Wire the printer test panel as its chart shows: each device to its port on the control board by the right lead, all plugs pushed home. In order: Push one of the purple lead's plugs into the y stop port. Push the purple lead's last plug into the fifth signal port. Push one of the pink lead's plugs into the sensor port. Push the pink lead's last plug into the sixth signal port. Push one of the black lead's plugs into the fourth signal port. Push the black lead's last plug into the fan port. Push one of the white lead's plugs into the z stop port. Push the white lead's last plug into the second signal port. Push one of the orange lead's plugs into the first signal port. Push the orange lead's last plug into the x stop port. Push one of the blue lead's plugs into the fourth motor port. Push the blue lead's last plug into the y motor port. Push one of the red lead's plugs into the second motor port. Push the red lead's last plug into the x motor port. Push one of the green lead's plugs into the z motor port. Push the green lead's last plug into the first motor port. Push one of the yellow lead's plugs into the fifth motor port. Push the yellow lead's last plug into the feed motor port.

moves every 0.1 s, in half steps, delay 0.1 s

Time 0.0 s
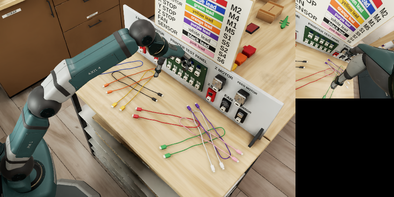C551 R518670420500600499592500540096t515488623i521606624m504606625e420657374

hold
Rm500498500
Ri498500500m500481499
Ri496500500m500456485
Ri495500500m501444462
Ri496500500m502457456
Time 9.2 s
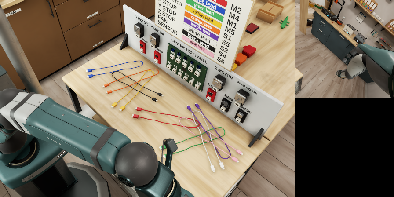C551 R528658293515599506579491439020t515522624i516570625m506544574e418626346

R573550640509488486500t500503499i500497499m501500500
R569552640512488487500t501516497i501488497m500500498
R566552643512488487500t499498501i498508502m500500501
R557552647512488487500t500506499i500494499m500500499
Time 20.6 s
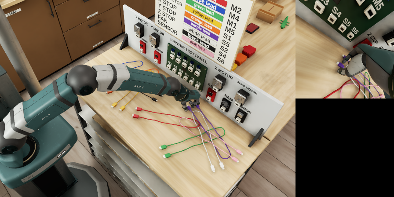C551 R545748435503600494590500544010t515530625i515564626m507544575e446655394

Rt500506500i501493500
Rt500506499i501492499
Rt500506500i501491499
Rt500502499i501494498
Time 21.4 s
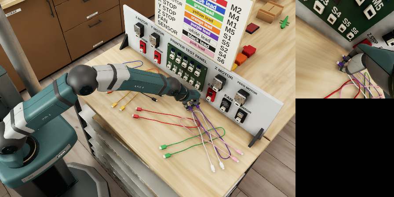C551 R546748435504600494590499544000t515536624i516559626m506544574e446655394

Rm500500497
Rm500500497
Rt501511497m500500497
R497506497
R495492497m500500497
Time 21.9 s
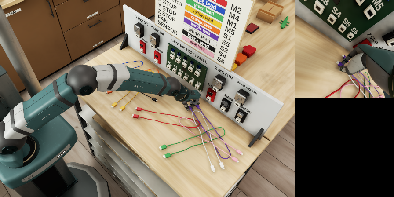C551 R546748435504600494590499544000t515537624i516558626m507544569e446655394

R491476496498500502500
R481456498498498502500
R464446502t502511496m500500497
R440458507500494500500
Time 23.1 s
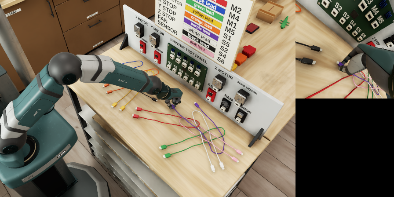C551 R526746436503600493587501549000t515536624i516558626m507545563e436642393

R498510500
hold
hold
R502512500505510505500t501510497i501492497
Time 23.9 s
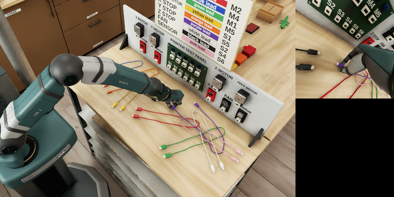C551 R527748437499600502593500537002t513534625i516556626m507545563e437643393

R514514497528540506500i500497499m500499502
R511514494529540504500t504508498m500499502
R511516494529538502500m500500502
R511516494531538499500
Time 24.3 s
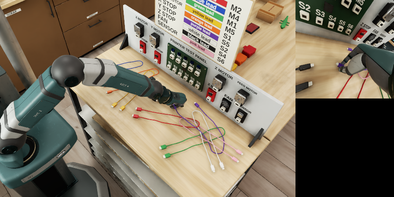C551 R529748437497598519599501514002t513534625i516557626m507544565e438644392

R511518494533536499500t501507498i501495498m500500502
R513518493534534497500
R513518493536534494500
R512520491537532490500t500506499
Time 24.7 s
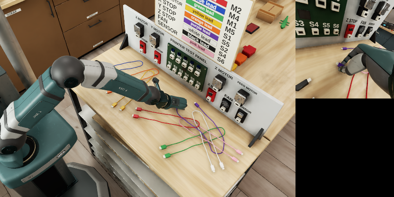C551 R531748437504591541599501488002t515534625i516557626m507544567e438644391

R512520489536530488500
R512520487536526486500
R514520487538524486500
R513520485537522484500
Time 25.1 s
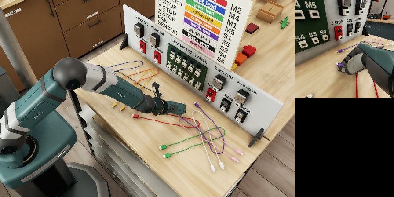C551 R533748436521577560594500466002t517534625i516557625m507544568e440645391

R513520485537520482500
R513520485537518482500
R512520487533514483500
R508518490524508487500
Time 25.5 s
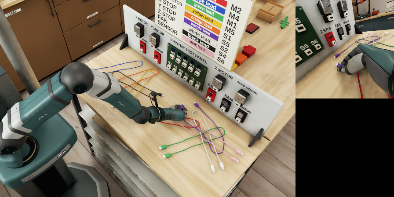C551 R536749434540554574588500453002t518532625i517555625m507544568e444651391

R507516492513504493500
hold
hold
hold
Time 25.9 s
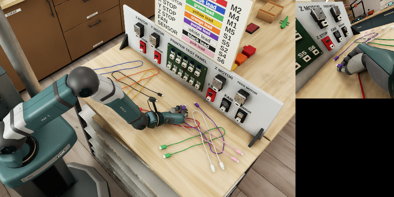C551 R538749433548539579585500448002t518532626i517554625m507544567e447655392

R502512498500500502500
Rt497510497i500496499m500500501
Rt498514496i501493498m500501500
R502510500t498517495i501490497m500501498
R502498500
R502480498m500501498
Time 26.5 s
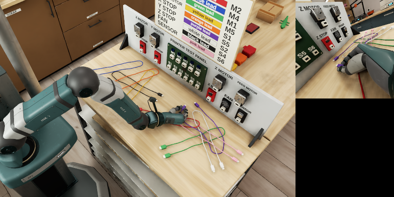C551 R538749433548539578585500448002t518532626i517554625m507544566e447655391

R505454493t499517495i502489496m500501498
R508434482500504500500
R521442456500508500500
R536460429500512500500
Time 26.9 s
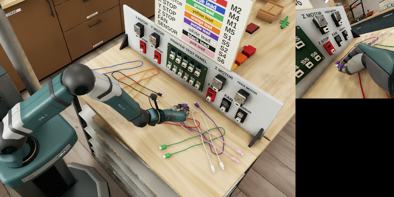C551 R539741431549540578585501447002t515534625i516556626m507545564e443649389

R545474415500516500500
R546478410500516500500
R543480415500516500500
R536484423500514500500
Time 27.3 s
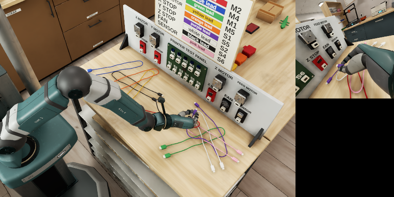C551 R548734415556540573579501438002t515534625i516556626m507545564e443646382

R528488441500510498500
R518492459500506500500
R510496479500504500500
R504498491
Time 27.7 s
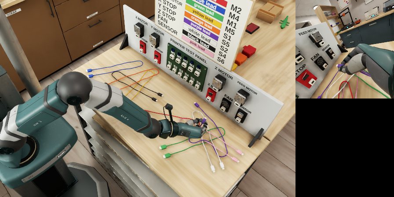C551 R554732404561539568574500433002t515534625i516556626m507545564e444646377

hold
hold
hold
B496500500
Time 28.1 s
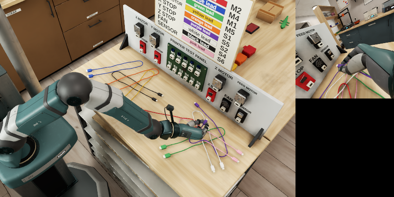C551 R555732402562539568574501432002t515534625i516556626m507545564e444646377

B489500499
B481500498
B473500498
B466500498
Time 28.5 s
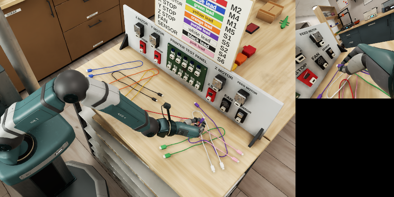C551 R551732405562539568573501432002t515534625i516556626m507545564e441646380

B459500497
B452500496
B446500496
B441500496
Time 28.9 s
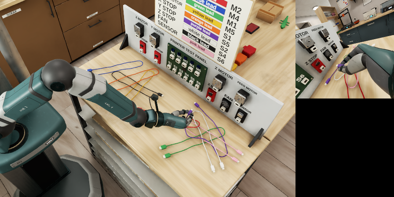C551 R539732416563539567573501432001t515534625i516556626m507545564e429646391

B437500495
B433500494
B430501494
B427501494
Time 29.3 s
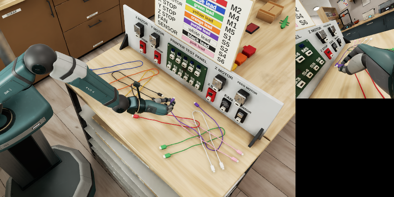C551 R520732433564539566572501431001t514535625i516556626m507545564e411646408

B426500496
B426500497
B426500495
B428501494
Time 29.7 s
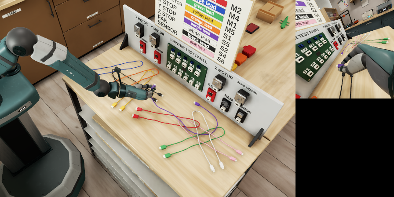C551 R502732451564539566571501430001t514535625i516556626m507545564e390646430

B430500494
B433500496
Rt503515495m500500499 B437500496
B443500495
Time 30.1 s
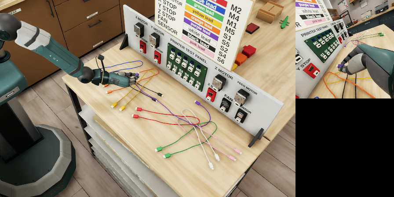C551 R479732472566539564570500428001t514535625i516556626m507545564e370647450

B448500496
B454500496
B460500496
B467500497
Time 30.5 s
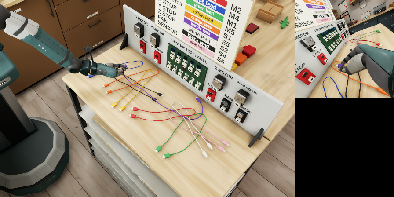C551 R467732484566539564569500428001t515535625i516557626m507545563e355647466

B474500498
B483500499
B491500500
hold
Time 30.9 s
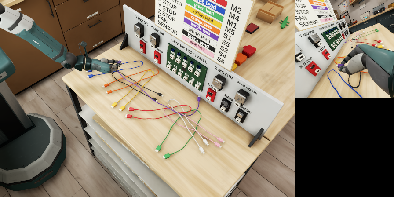C551 R459732491567539563569500427001t515535625i516557626m507545563e347647474

hold
hold
R516502497 B500500500
R534504495502502500500
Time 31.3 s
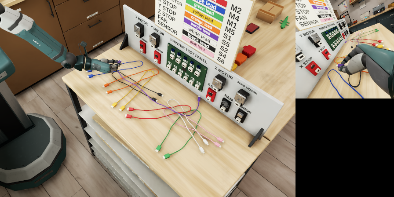C551 R459732492567539563569501427001t515535625i516557626m507545563e346647475

R557506490
R577508485502504500500
R592510482503504497500
R599512483503504497500
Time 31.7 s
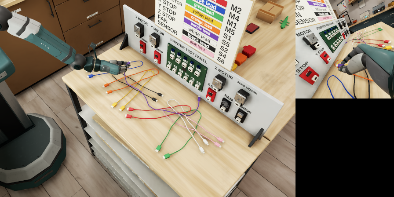C551 R473733490568538563567501426001t515535625i516557626m507545563e351654474

R596514487
R587514493502502500500
R569518506502500498500
R551520520502498498500
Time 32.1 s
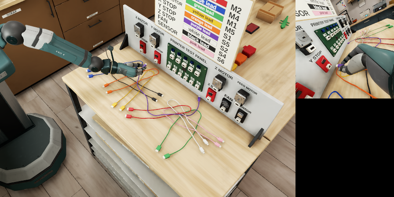C551 R492736489569537562566502425001t515535625i516557626m507545563e360671474

R533516521
R524508517500498500500
R519500514500498500500
R515500513
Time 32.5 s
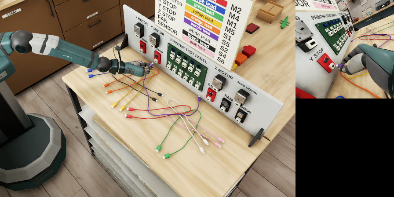C551 R499739494568536564568502426001t515535625i516557626m507545563e363684475

R508500508
hold
hold
R500500498
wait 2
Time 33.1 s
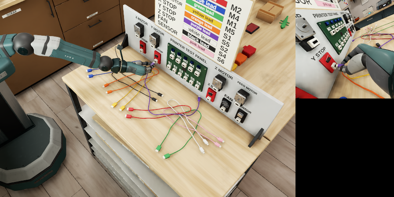C551 R500739495568536564568502427001t515535625i516557626m507545563e363688476

R502500502
R507502503
R507502503
R504500501
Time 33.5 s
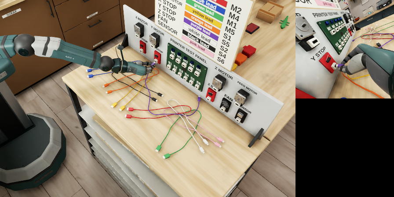C551 R501739496568536564568503427001t515535625i516557626m507545563e364689476

R502500502
R502500502
R503500503t502514496i502486495
R503498503500500498500
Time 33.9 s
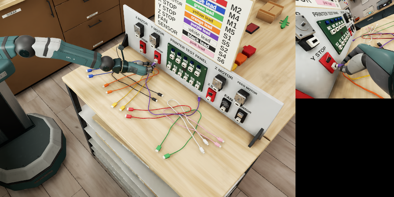C551 R502739496568536564568503427001t515535625i516557626m507545563e364691476

hold
R502500502500500500500
hold
hold
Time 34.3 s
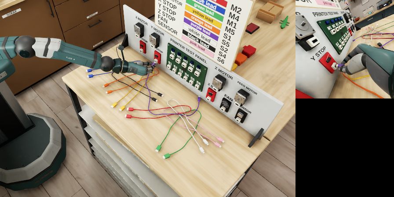C551 R502740496568536564568502427001t515535625i516556626m507545563e364692476

hold
R497498497497500497500
R494498493495500495500
R493496495
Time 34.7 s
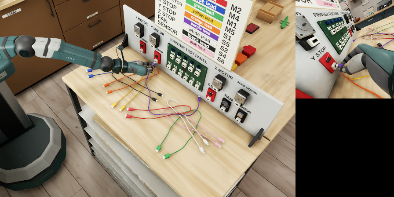C551 R502739496568536564568500427001t515535625i516556626m507545563e364691476

R494494499
R497494503500500500500
R501498504
R503500503
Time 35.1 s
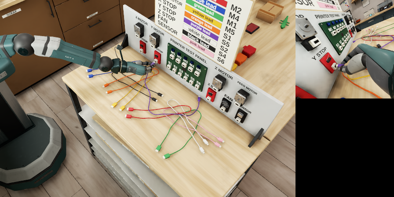C551 R501739496568536564569499427001t515535625i516556626m507545563e363689476

R503500503
hold
hold
R500498500
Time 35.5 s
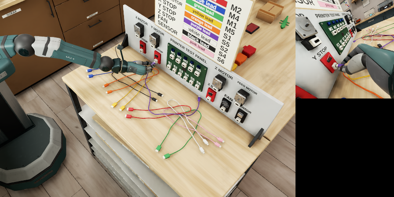C551 R501739496568536564569499427001t515535625i516556626m507545563e364690476

hold
hold
hold
hold
R502498502
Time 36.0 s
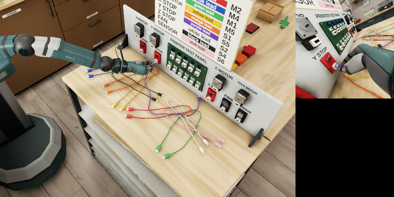C551 R501739496568536564569499427001t515535625i516556626m507545563e364690476

hold
R500500502
R500500502500500500500
hold
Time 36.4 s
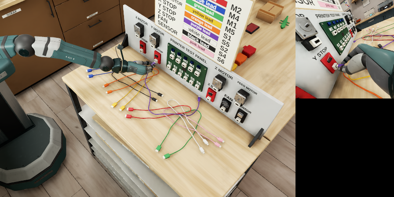C551 R502739496568536564569499427001t515535625i516556626m507545563e364690476

hold
R500500502502500502500t503515495i503485494
R501500504503500503500t503516495i503484494
R501498504503500503500
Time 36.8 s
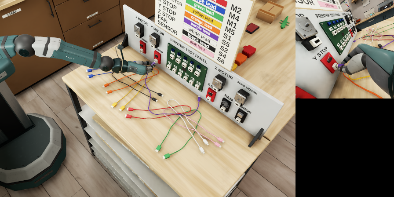C551 R502739496568536564569500427001t515535625i516556626m507545563e364690476

R503498505503500503500
R504498507
R504498507502500502500
R504498507504500501500
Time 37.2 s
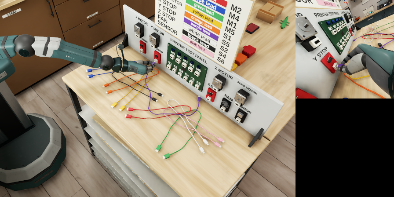C551 R502739497567536565568503427001t515535625i517556626m507545563e364690477

R504498509
R504498509502500502500
R504498509
hold
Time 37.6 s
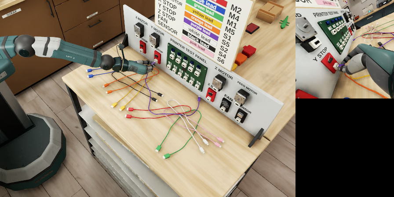C551 R502738497567536565568505427001t514535625i517556626m507545563e364691477

hold
hold
R503498505
R500496502498498498500
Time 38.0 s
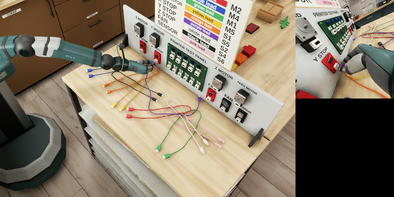C551 R502738497567536565568506427001t514535625i517556626m507545563e364691477

R500494502495498497500t505514495i502485494
R500494500
R500494500500500498500
R500496502500500498500
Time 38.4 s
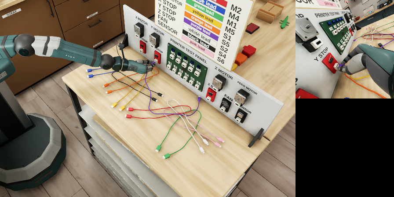C551 R502738497567536565568503427001t515535625i516556626m507545563e364690477

Ri502486495
R500498500
hold
hold
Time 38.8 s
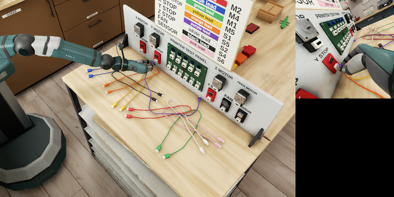C551 R502737497567536565568503427001t515535625i516556626m507545563e364690477

R501498504502500500500t504517495i503483494
R501498506502500502500t505525490i505475488m500499501
R502498508503500503500t505529487i506471485
R502498510t505530487
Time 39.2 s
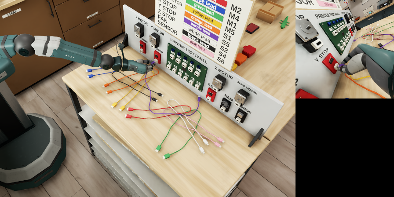C551 R502737497567536565568504427000t515535625i516556626m507545563e364690477

R502500510502500502500t503531487m500501500
R501500512504500501500m500501499
R501500514
R501500516502500502500
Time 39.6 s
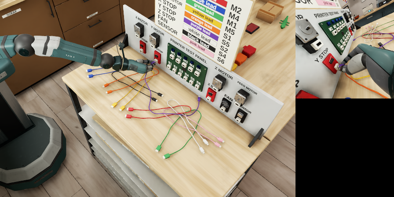C551 R502737497567536565568506427000t514536624i516557626m507545563e364690477

R503502516503500503500
R504502518
R502502520502498502500
R502502520502498502500
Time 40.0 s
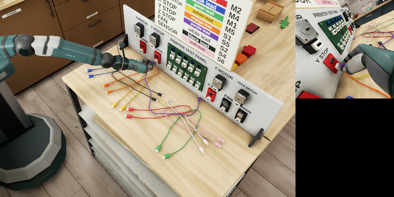C551 R502737498567536566568509427000t513538624i516558626m507545563e364690477

R504502520
R505504521502498502500
hold
R504504520500498502500
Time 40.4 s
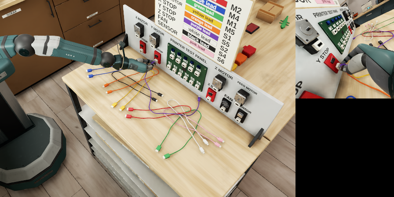C551 R502737499566535566567510427000t512539624i516559626m507545563e364691477

R501502514
hold
hold
R500504510498498498500t506524489i506471486m500499501
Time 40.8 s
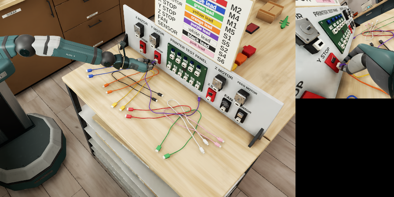C551 R502737499566536566567511427000t512539624i516559626m507545563e364691478

R499504506495498495500t505511495i503483493m500499505
R498504502495498495500t503497499i500498498m500499508
R498504500495498497500t503492500i500504499m499499509
R496504501t502492501
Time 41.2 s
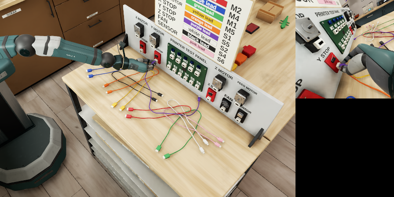C551 R502737499566536566568507427000t514537623i516560626m507544569e364691477

R497502497t502493501i500503500m500499504
R499500496500500498500t500497501m500500502
Rt500500501m500500502
R498502500500500500500t500501500
